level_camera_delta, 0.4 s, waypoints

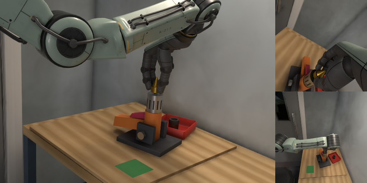R 72 266 964, 0 100 0, -52 0 86, 18, tips 20 36 148, 31 73 150, 8 73 149, -13 52 67. Camera 450, 2 29 96, 100 -8 0

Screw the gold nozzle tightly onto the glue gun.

R500501500500565500485t502512497i498492497m499495498r500499500
